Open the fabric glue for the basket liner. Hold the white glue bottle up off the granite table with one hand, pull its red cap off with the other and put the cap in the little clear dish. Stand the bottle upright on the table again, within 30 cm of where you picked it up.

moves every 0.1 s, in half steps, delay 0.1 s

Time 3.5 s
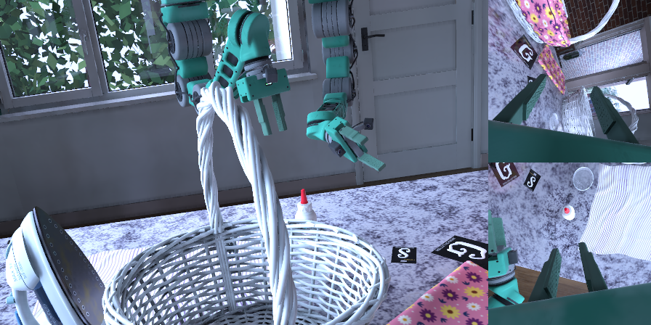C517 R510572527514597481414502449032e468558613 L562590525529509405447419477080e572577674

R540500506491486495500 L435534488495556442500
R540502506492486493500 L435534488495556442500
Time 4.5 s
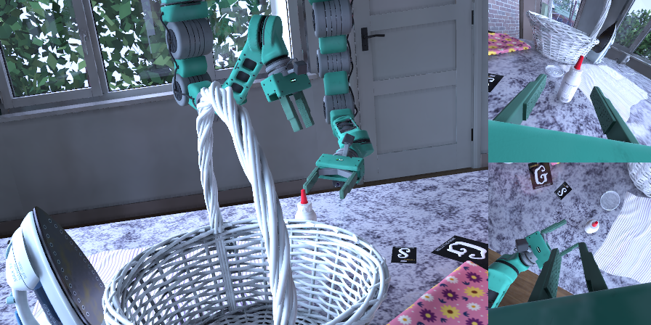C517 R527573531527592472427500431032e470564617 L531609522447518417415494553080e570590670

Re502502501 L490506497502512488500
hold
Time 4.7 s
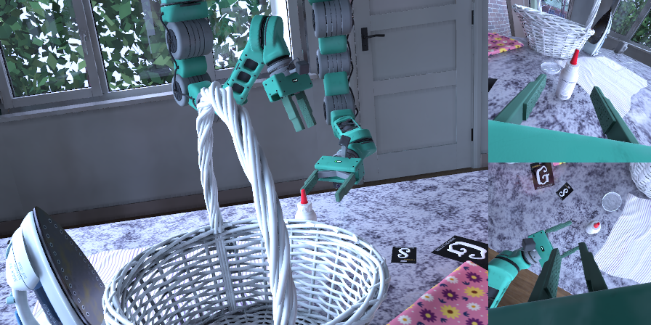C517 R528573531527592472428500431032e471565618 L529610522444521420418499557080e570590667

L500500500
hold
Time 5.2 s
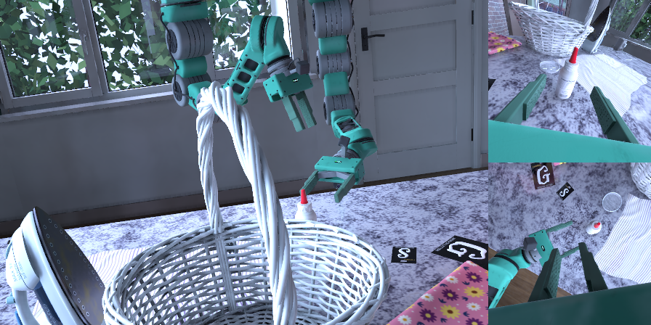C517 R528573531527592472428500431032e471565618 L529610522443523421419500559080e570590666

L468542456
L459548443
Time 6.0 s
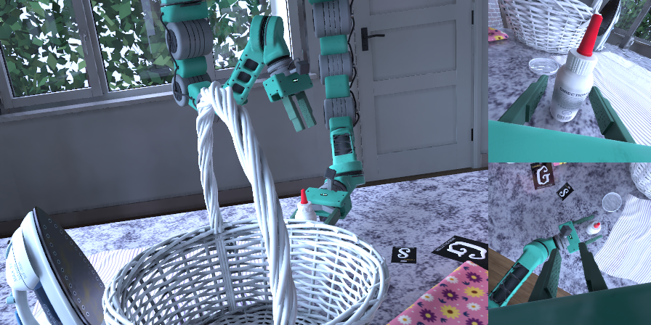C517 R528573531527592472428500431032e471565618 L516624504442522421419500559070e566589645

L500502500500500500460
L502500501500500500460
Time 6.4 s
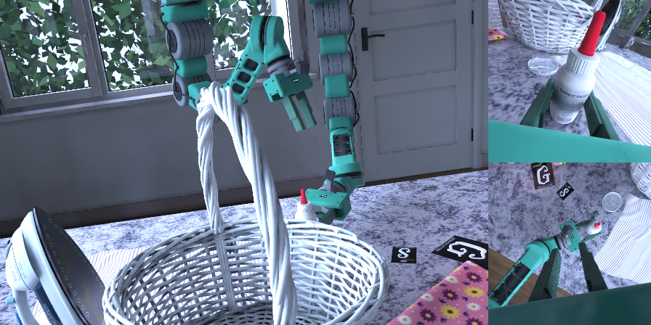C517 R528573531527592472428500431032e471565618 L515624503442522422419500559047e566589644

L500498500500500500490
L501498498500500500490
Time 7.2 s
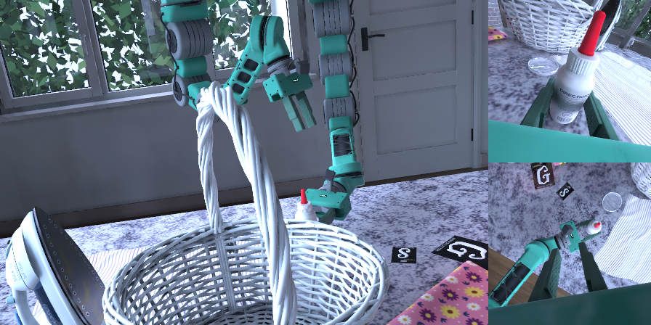C517 R528573531527592472428500431032e471565618 L515624503442522422419500559046e566589644

L510448514
L526436538
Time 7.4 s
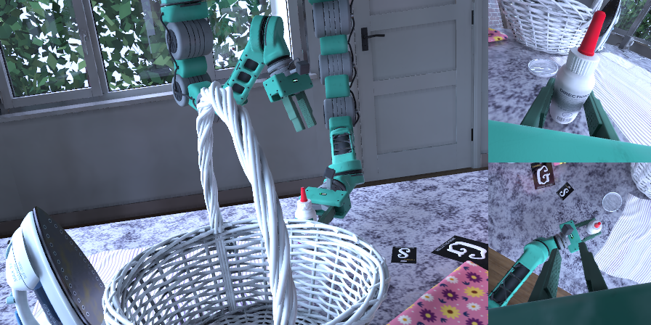C517 R528573531527592472428500431032e471565618 L515622503442522422419500559046e566588645

L544436560
L553442576
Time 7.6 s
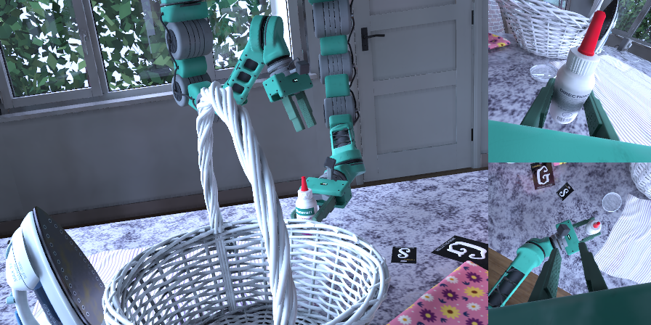C517 R528573531527592472428500431032e471565618 L517615506442522421419500559046e567588649

L552456569
L540468553
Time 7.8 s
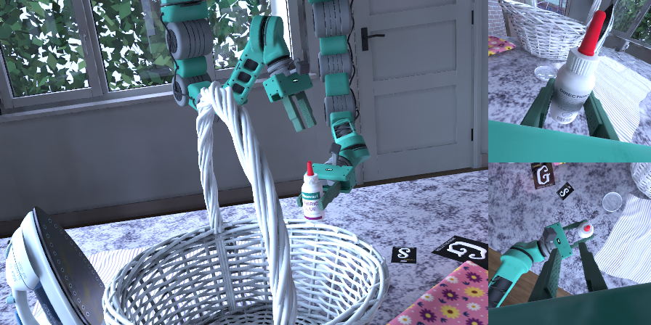C517 R528573531527592472428500430032e471565618 L523610514442523421419500559046e569589657

R501500498 L522480530
L508490513
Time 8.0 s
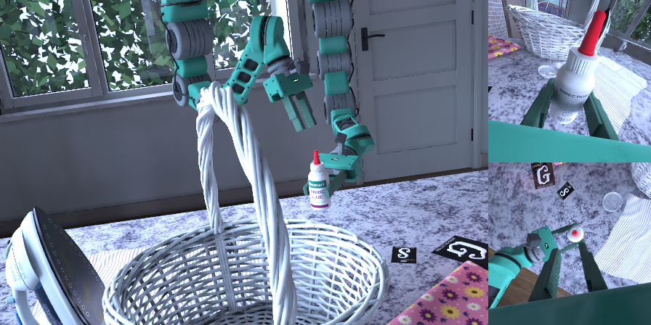C517 R528573531527592472428500430032e471565618 L527606520442523421419500559046e570589663

L501498503
hold
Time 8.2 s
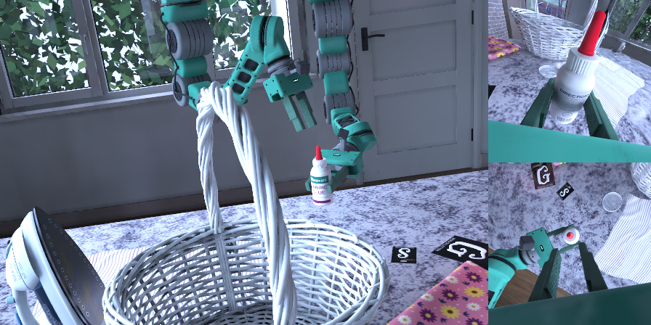C517 R528573531527592472428500431032e471565618 L528605521442523422419500559046e570589665

hold
hold
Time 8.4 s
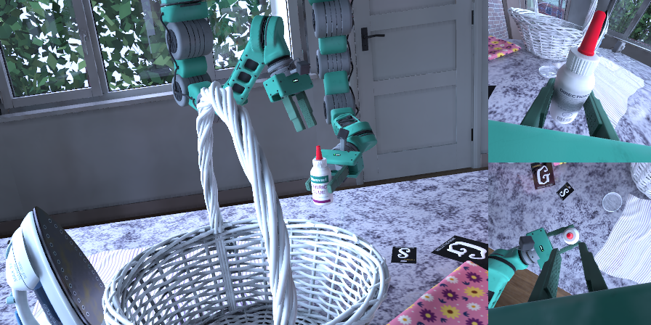C517 R528573531527592472428500431032e471565618 L528605521442522422419500559046e570589665

R506518495
R512536489
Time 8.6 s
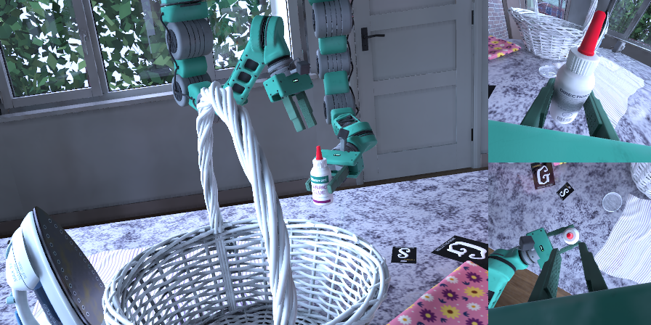C517 R529573531527592472428500431032e471565618 L528605521442522422419500559046e570589665

R518560483
R522568478501500498468
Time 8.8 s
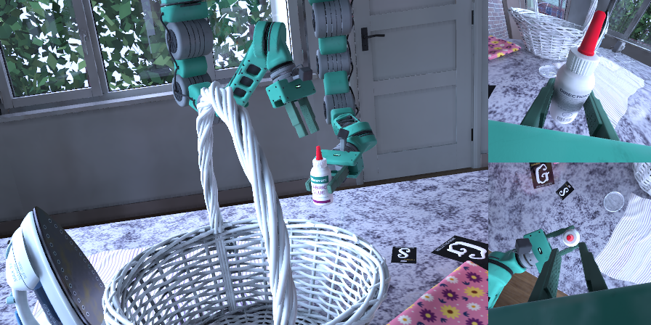C517 R530577530527592472428500430032e471566618 L528605521442522422419500559046e570589665

R519564481
R516546484
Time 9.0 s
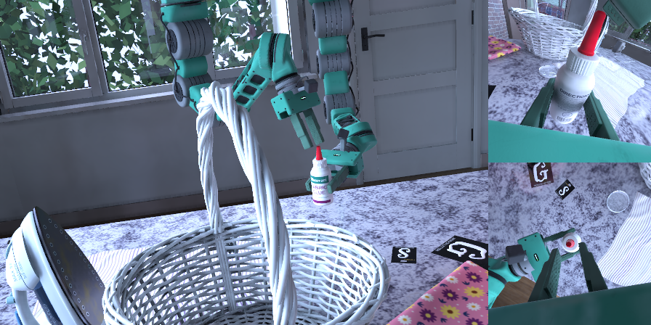C517 R532585527527592473428501430032e471568617 L528605521442522421419500559046e570589665

R509524492498500499500
hold
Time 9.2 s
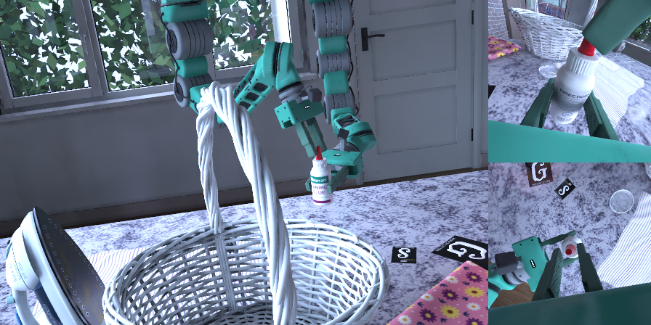C517 R533589526527592472428501430022e472570617 L528605521442522422419500559046e570589665

hold
hold
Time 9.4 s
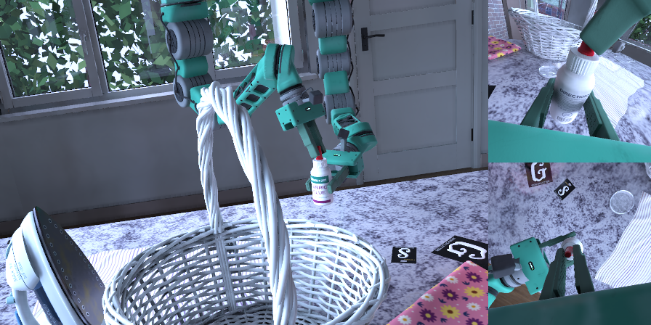C517 R534589526527592472428500431014e472570617 L528605521442522421419500559046e570589665

hold
hold
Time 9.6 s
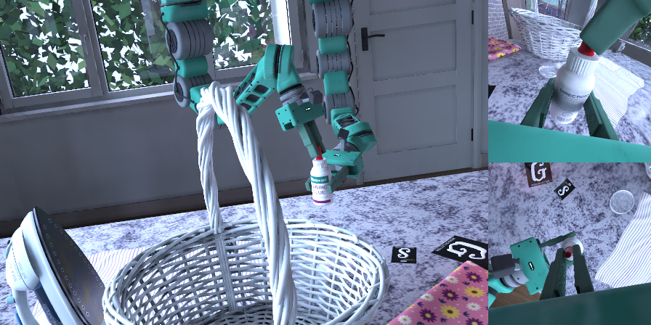C517 R534589526527592472428500431013e472570617 L528605521442522421419500559046e570589665

hold
R500490500
R500478500
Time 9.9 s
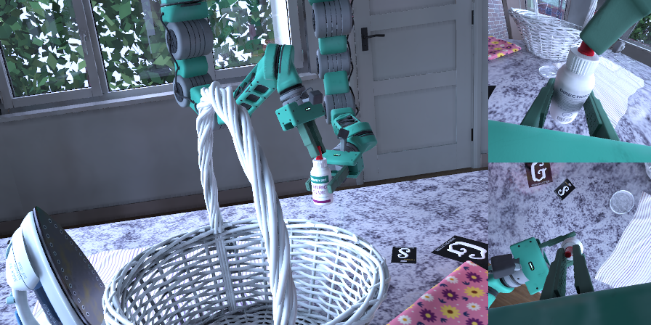C517 R534589526527592472428500431013e472570617 L528605521442522421419500559046e570589665

R500460500
R500446500
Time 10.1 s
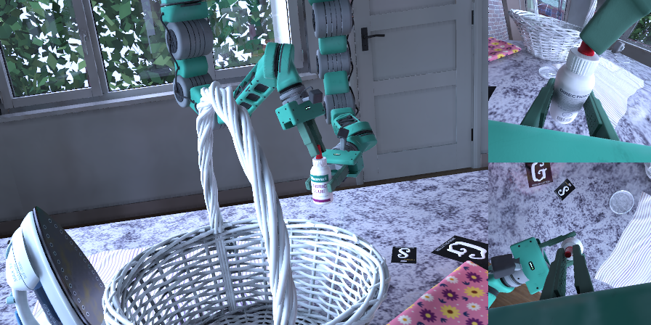C517 R534588526527592472428500431013e472570617 L528604521442521421419500559046e570589665

R498452499
R501464498
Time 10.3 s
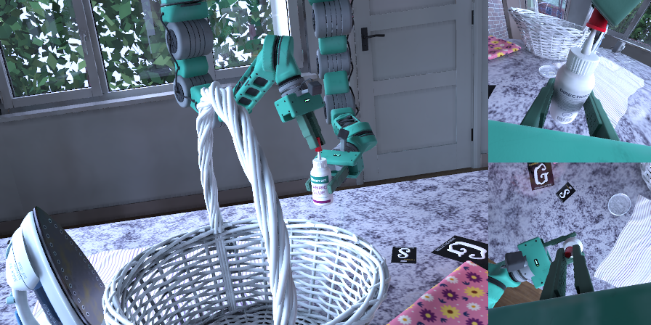C517 R534583526528592472428500430013e473568616 L528605521442522422419500559046e570589665

R500480500
hold
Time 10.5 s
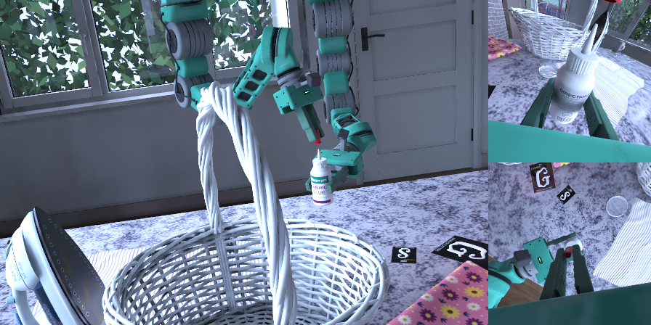C517 R533579526528592472428500431013e473566614 L528605521442522422419500559046e570589665

hold
hold
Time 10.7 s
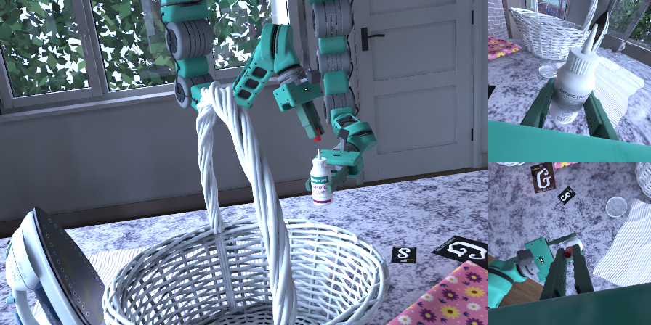C517 R534578526527592472428500430013e473566614 L528605521442522422419500559046e570589665

R494500479500504500500
R489502457500508500500
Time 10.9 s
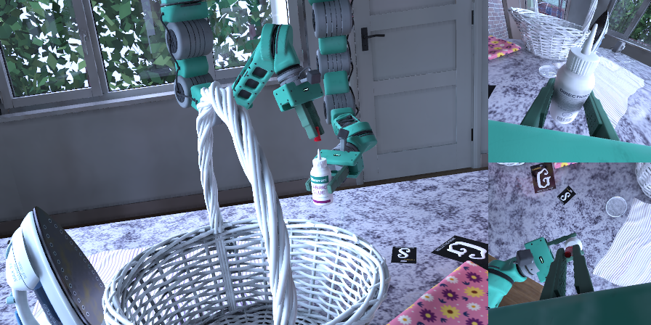C517 R534578526527592472428500431013e473566614 L528605521442522422419500559046e570589665

R479504426500514500500
R471512407500518500500
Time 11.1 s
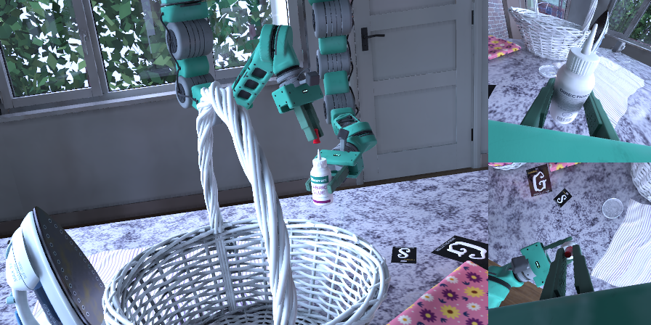C517 R532578521526592471426500433013e474565612 L528605521442522421419500559046e570589665

R467532399498522499500
R468554402498524499500
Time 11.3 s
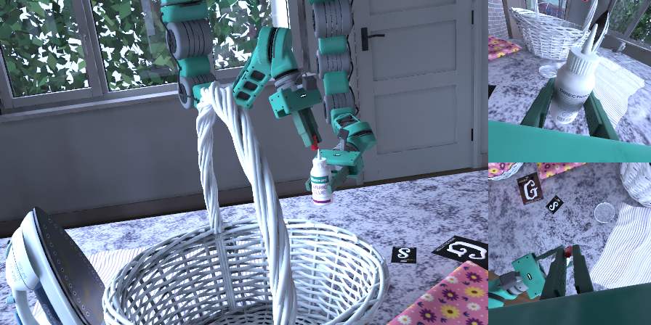C517 R529580511524592470421501438013e475563607 L528605521442522421419500559046e570589665

R475574414498524499500
R476584425498522499500
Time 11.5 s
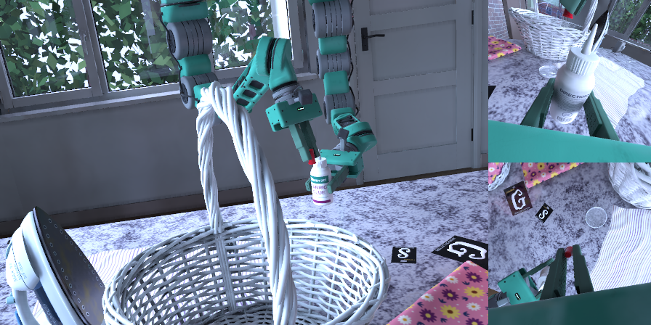C517 R526586501522592468417501445013e475563602 L528605521442522421419500559046e570589665

R478594430497522501500
R478598430497522501500e500500475
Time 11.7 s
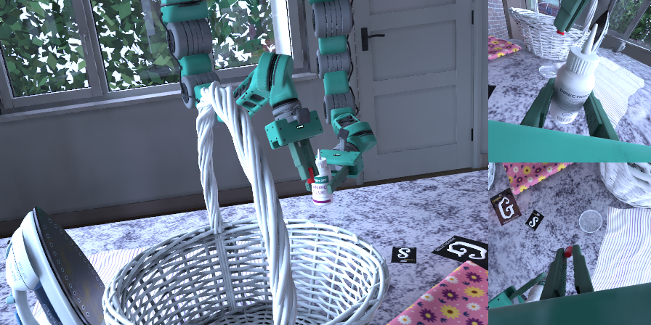C517 R524594494519592467413501451013e475563599 L528605521442522421419500559046e570589665

R478596430498522499500
R478596432498522499500
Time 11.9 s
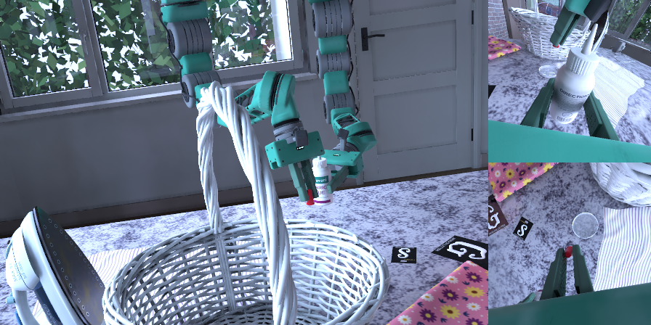C517 R521604487516592465409500458013e476564596 L528605521442522421419500559046e570589665

R477592434498522499500
R480588437498520499500
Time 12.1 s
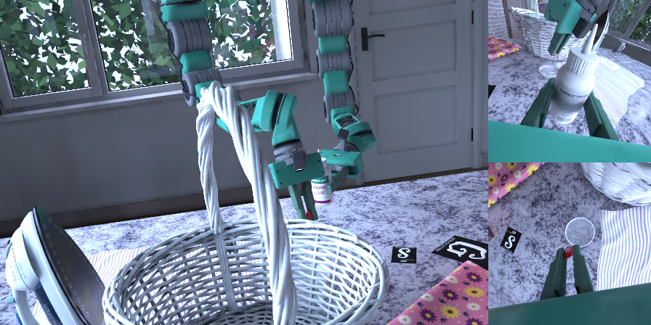C517 R520611482514592464407500463013e476562592 L528605521442522421419500559046e570589665

R485568449498516499500
R490548465498510499500
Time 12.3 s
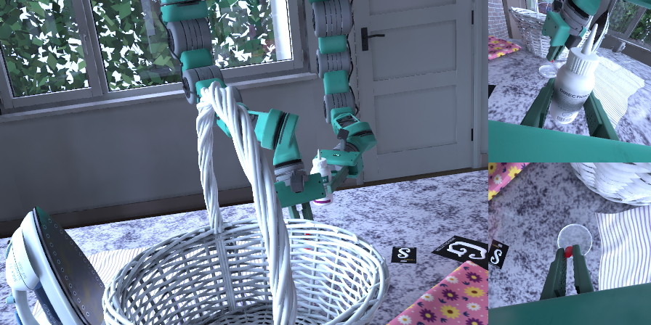C517 R517622475511592463404500471013e477560588 L528605521442522421419500559046e570589665

R495524484498506499500
hold
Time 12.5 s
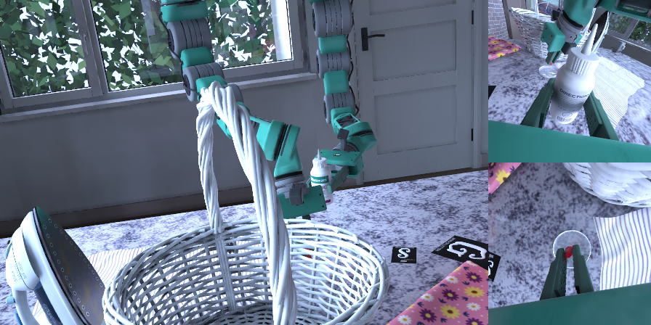C517 R516626471510592463403500474013e477558584 L528605521442522421419500559046e570589665

hold
hold
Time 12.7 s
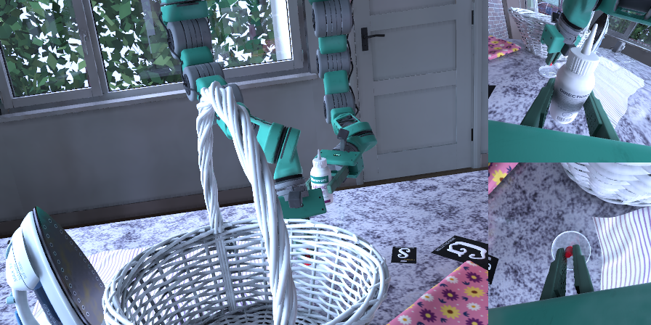C517 R516626471510592462403500475013e477558584 L528605521442522422419500559046e570589665

hold
R503512499
R502524501
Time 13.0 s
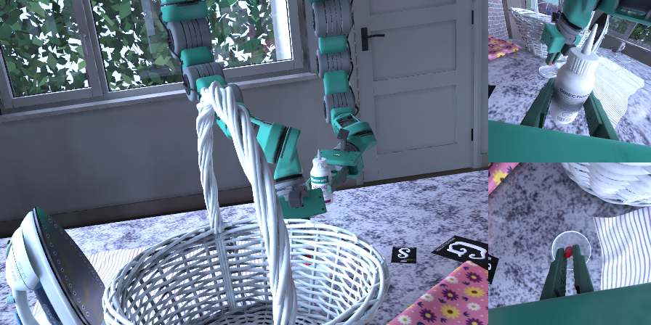C517 R516626471510592462403500475013e477558584 L528605521442522422419500559046e570589665

R502534501
R502532501500498500500
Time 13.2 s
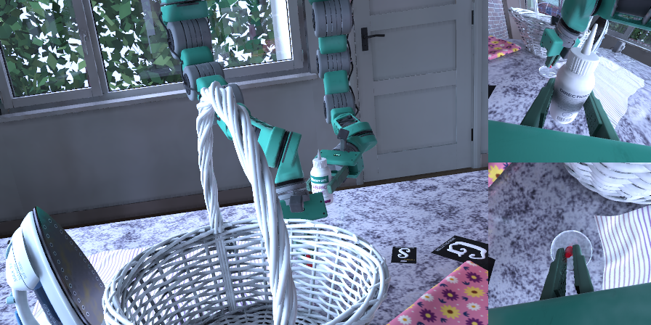C517 R516629471510592462403500475013e478558583 L528605521442522422419500559046e570589665

R503528499
R500522500500500500519
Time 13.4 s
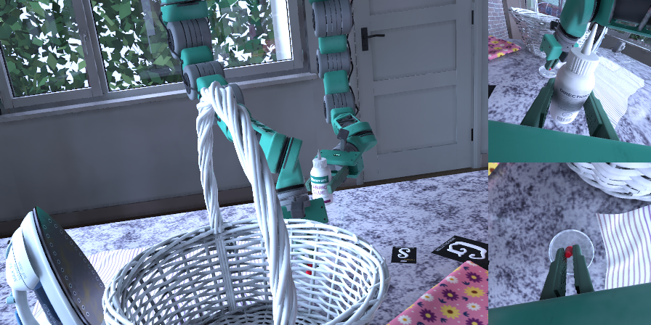C517 R516633472510592463403500474013e478558583 L528605521442522422419500559046e570589665

R501512498
hold
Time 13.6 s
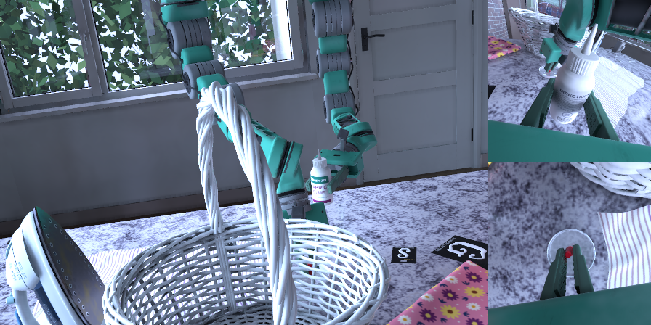C517 R516634471510592462403500474013e478558582 L528605521442522422419500559046e570589665

R500502500
hold
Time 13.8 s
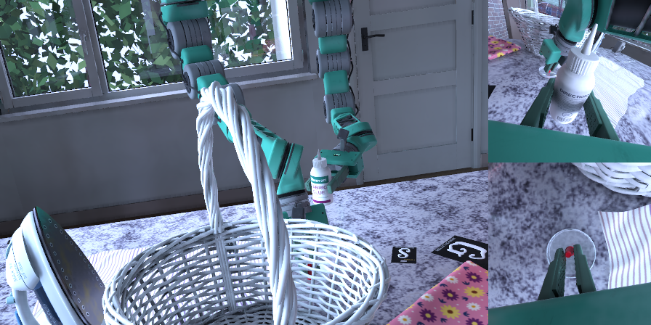C517 R517635471510592462403500474019e478558582 L528605521442522422419500559046e570589665

hold
hold
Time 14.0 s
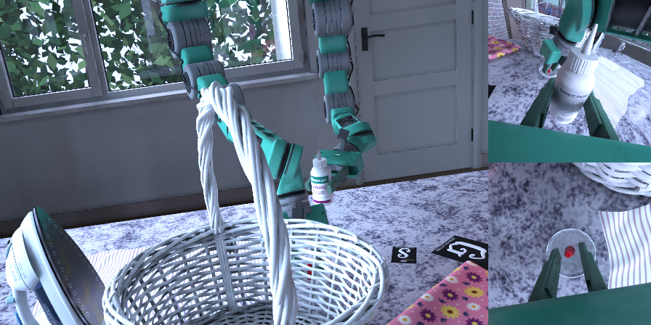C517 R517635471510592462403500474032e478558582 L528605521442522422419500559046e570589665

hold
R500486500 L500518500
R500468500 L500540500
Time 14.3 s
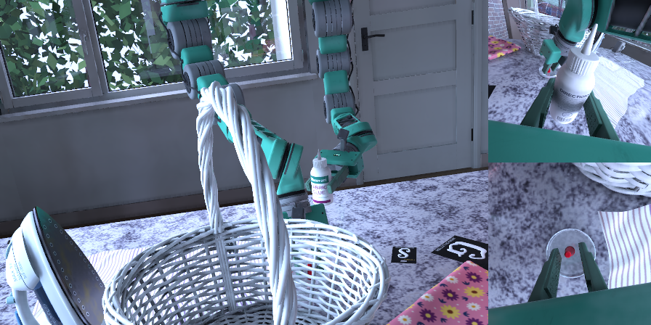C517 R516635471510592462403500474032e478558582 L528605521442522422419500559046e570589665

R500440500 L500570500
R499422504 L501582498
